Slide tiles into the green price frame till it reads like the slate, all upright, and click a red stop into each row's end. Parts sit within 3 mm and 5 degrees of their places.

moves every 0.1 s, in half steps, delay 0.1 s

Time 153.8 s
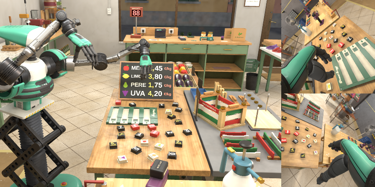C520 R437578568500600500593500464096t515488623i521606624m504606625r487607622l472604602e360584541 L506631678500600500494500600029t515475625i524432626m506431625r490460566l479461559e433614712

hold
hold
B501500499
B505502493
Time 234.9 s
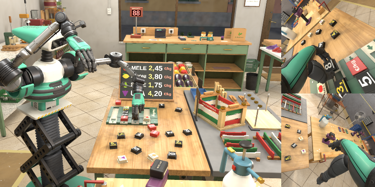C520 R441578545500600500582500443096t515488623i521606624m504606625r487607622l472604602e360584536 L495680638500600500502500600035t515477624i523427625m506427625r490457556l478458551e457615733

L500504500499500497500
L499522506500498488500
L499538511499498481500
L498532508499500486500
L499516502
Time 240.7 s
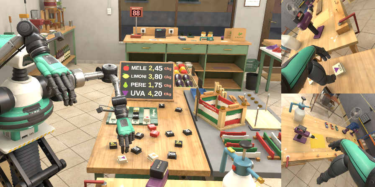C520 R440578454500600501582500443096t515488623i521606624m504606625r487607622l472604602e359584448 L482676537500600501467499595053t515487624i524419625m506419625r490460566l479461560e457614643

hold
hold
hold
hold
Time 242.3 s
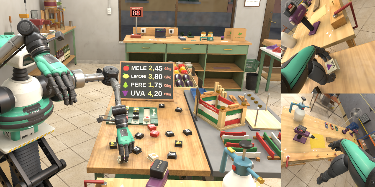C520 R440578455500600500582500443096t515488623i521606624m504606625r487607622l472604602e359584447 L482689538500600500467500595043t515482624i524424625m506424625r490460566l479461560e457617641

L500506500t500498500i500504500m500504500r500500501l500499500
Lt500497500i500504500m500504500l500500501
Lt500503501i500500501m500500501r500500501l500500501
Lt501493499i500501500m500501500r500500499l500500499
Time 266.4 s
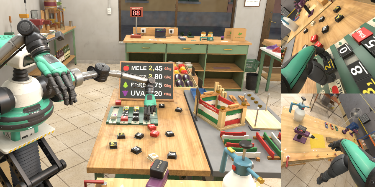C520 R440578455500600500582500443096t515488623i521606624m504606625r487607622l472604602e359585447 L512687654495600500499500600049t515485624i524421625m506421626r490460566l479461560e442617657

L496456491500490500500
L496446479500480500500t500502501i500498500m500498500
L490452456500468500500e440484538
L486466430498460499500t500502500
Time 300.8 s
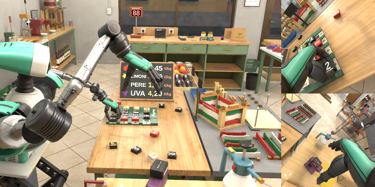C520 R504578475500600500600500500096t515488623i521606624m504606625r487607622l472604602e442584422 L459687640499600501400499503032t515475624i523428625m506428625r490457556l478458551e357607637

L500500532t500487497i500507499m500507498
L500500530t500496499i500502499m500503499
L499500518t500501500i500499500m500499500
L500500509t500501500i500499500m500499500
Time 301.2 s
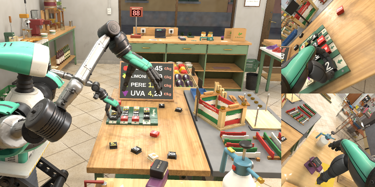C520 R504578475500600500600500500096t515488623i521606624m504606625r487607622l472604602e442584422 L460687646499600501400499503034t515476624i524428625m506428625r490457556l478458551e358608637

Lt500502500i500498500m500498500
Lt500502500i500497500m500498500
Lt500504500i500495500m500496500
Lt500504500m500498500
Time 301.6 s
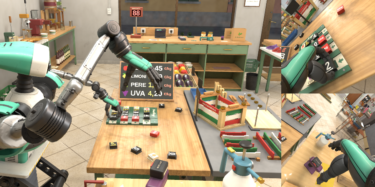C520 R504578475500600500600500500096t515488623i521606624m504606625r487607622l472604602e442584422 L460687647499600502400499503038t515478624i524425625m506425625r490457556l478458551e359608637

L500498500t500504500i499496500
L500486500
L502470497i500500501r500501502l500501501
L511448485i501502500m500499500l500501503e495502497
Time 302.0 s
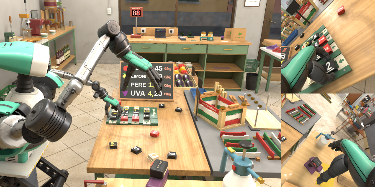C520 R504578475500600500600500500096t515488623i521606624m504606625r487607622l472604602e442584422 L460685647499600502400499503045t515482624i523421625m506424625r490457556l478458551e358608637

L524436470500502500500t500503500i501500500m500497500r500502506l501502506e502504501
L549444440r500501504e530504512
L571464414498504499500l500501502
L582482402r500500502l500500502
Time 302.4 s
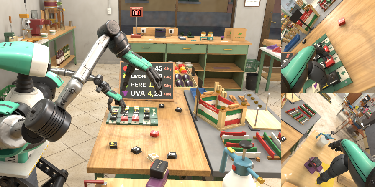C520 R504578475500600500600500500096t515488623i521606624m504606625r487607622l472604602e442584422 L467674637499600502400499504049t515485624i524421625m506421625r490459562l479461556e360608638

L586492399500504500500
L584498398r500500502
L584498398498502499500r500500502l500500502
L584498398498502499500r500500502
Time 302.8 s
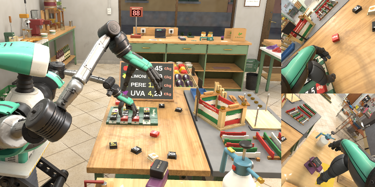C520 R504578475500600500600500500096t515488623i521606624m504606625r487607622l472604602e442584422 L486673615499600501400499506050t515485624i524421625m506421625r490459564l478461558e379611643

L584498398500504500500
L583498400
L583500400499504497500e616522469
L584498398499504497500
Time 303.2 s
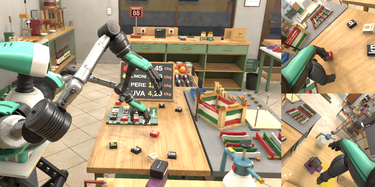C520 R504578475500600500600500500096t515488623i521606624m504606625r487607622l472604602e442584422 L504672594499600501400499509050t515485624i524421625m506421625r490459565l478461559e404618641

L583496400
L582500399500502500500
L583500400499504497500
L583504400499504497500e590508420
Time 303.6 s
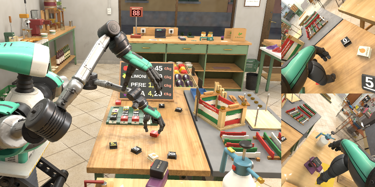C520 R504578475500600500600500500096t515488623i521606624m504606625r487607622l472604602e442584422 L522672571499600500401499511050t515485624i524421625m506421625r490459565l478461559e429622630

L581510403e584504412
L573516415501502498500
L560522430499504497500
L540522453
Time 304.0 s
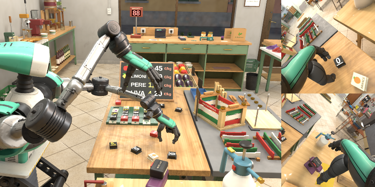C520 R504578475500600500600500500096t515488623i521606624m504606625r487607622l472604602e442584422 L539675551499600500401499513050t515485624i524421625m506421625r490459565l478461559e447624611

L523518476
L510512494
L502504501
hold
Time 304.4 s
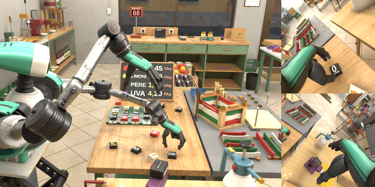C520 R504578475500600500600500500096t515488623i521606624m504606625r487607622l472604602e442584422 L543679546500600500401500514050t515485624i524421625m506421625r490459565l478461559e452626602

hold
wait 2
L501516503
L501534503
L502544501
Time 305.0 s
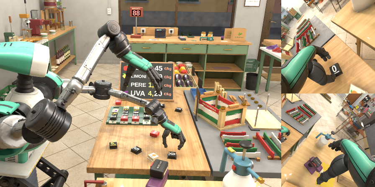C520 R504578475500600500600500500096t515488623i521606624m504606625r487607622l472604602e442584422 L543680547500600500401500514050t515485624i524421625m506421625r490459565l478461559e451626603

L502544501502498501500t500497500i500503500m500503500
L500534500t500492500i500508500m500508500
L497524501t500498500i500501500m500501500
L497512501t500492499i499503499m500503499r500500499l501500499
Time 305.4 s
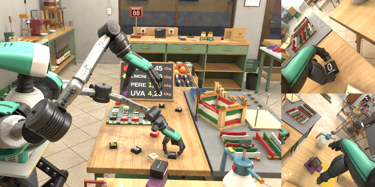C520 R504578475500600500600500500096t515488623i521606624m504606625r487607622l472604602e442584422 L543689547499600500401499513043t515482624i524424625m506424625r490459565l478461559e451630601

L500504500t500498500i500504500m500504500r500501501l501500500
Lt500498501i500504501m500504501
L500500500t500503501i500503501m500504501r500500501
Lt501494499i500501499m500501499r500500499
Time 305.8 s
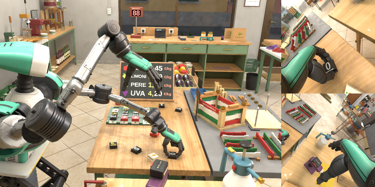C520 R504578475500600500600500500096t515488623i521606624m504606625r487607622l472604602e442584422 L543690547500600500401500513036t515479624i524428625m506428625r490460566l479461559e451631601

Lt501485497i499504499m500504498r500500497l500500498
L500498500t502478494i499507498m499507497
L500486500t501481495i499509498r500500497l501500497
L497470501t501481495i499512497m500511497r500500497e501482507
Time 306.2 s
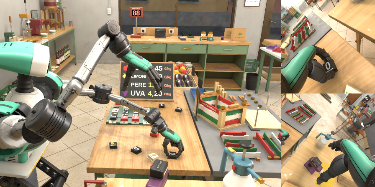C520 R504578475500600500600500500096t515488623i521606624m504606625r487607622l472604602e442584422 L543691547500600500401500513033t516475624i523428625m506428625r490460564l479461558e451631601

L492446507m500511497r500500497l501500498e495472520
L481428522i499511498r500500497l500500498e488470534
L456432546500498500500r500500497l500500498e468474562
L432448572500496500500e445478586
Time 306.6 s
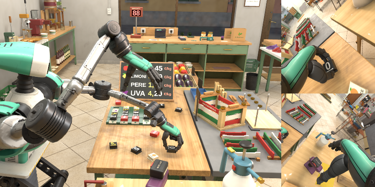C520 R504578475500600500600500500096t515488623i521606624m504606625r487607622l472604602e442584422 L541680549500600501401500513032t515476624i523429625m506429625r491460560l479461555e450626605

L417472587r500499498l500499498e428486593
L413488591499498502500e416490588
L413496591499496502500e409488582
L413500591r499499499l500499499
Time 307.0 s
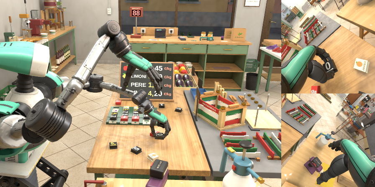C520 R504578475500600500600500500096t515488623i521606624m504606625r487607622l472604602e442584422 L525673566501600500401501511032t515476624i523429625m506429625r491460558l479460552e435623624

L414500592501496503500
L413500594
L412502593499498502500r500499499l500499499
L412502593499496502500
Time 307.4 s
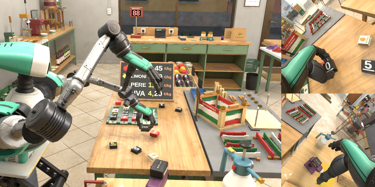C520 R504578475500600500600500500096t515488623i521606624m504606625r487607622l472604602e442584422 L507672586501600500400501508032t515476624i523429625m506429625r490459557l478459552e413620638

L412502593
L412502593501496503500
L412502593
L414502592499498502500e385472489
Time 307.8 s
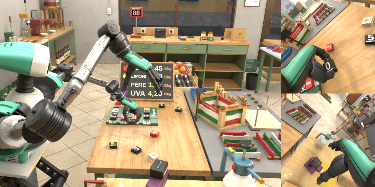C520 R504578475500600500600500500096t515488623i521606624m504606625r487607622l472604602e442584422 L488673605501600500400500505032t515476624i523429625m506429625r490458556l478458551e387614643

L414508592500496500500e393476479
L416514588500496500500e405478472
L425524577e426482472
L442530564499498502500e448488478
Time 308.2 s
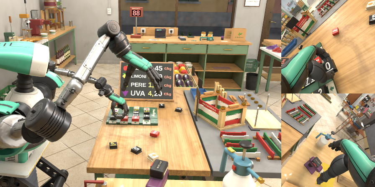C520 R504578475500600500600500500096t515488623i521606624m504606625r487607622l472604602e442584422 L469674625501600500400501503032t515476624i523429625m506429625r490458556l478458551e363608639

L462528543e468494487
L479522525502498501500
L491510511
hold
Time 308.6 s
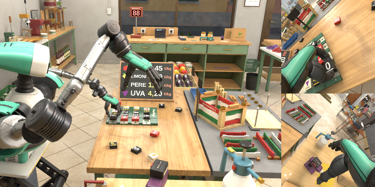C520 R504578475500600500600500500096t515488623i521606624m504606625r487607622l472604602e442584422 L460680635500600500400500502032t515476624i523429625m506429625r490458556l478458551e356606636

hold
hold
L498518499499500490500
L497534501498500483500
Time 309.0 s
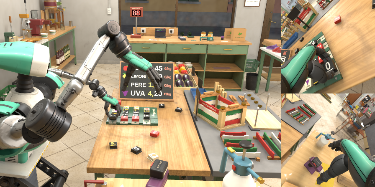C520 R504578475500600500600500500096t515488623i521606624m504606625r487607622l472604602e442584422 L460681635501600500400501501032t515476624i523429625m506429625r490458556l478458551e356606636

L496530503499500486500
L497516501
L496508500499500502500
L494502499499500506500
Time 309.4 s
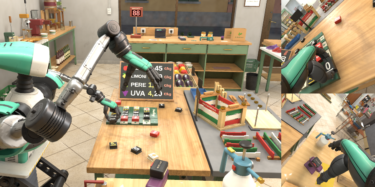C520 R504578475500600500600500500096t515488623i521606624m504606625r487607622l472604602e442584422 L460686635509600499400509501032t515476624i523429625m506429625r490458556l478458551e354607635

L497502501500500512500
L502504505501500514500
L502504513500500512500
L504502518
